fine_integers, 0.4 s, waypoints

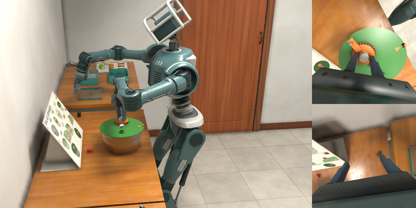R 552 -277 219, 35 -3 -94, -9 -100 0, 90. L 333 54 155, -1 1 -100, -49 87 1, 35. Base. Camera 641 1868 1007, -25 -89 -39, -96 27 0
55249,-27728,21878,30734,-1465,5500,9032,33308,5438,15491,7955,-30324,-160,3518,0,0,0

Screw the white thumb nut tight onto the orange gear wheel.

55236,-27734,21873,30734,-1465,5502,9032,33326,5440,15486,20143,-24117,-181,3518,-7,17,-1
